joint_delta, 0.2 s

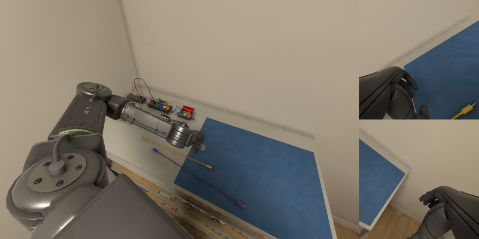R joints 118 113 -93 133 85 -79 20, 344 -420 309, 0 0 -100, 100 1 0, 81, tips 13 -10 103, 18 89 104, 3 90 105, -11 90 102, -24 88 86. L joints 74 63 -105 132 24 -62 104, 441 176 99, 5 -24 -97, -98 -17 -1, 20, tips 13 -17 91, 14 -62 92, 6 -37 63, -9 -34 56, -18 -32 50. Torso joints 799. Base. Head 37 46. Camera 117 48 621, 56 42 -72, 60 -80 0

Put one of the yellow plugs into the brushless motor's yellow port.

R500500499500499501500500t500500500i500500500r500500500 L428454500516392517623499t500500500i500500500r500500500l500500499 B500500500
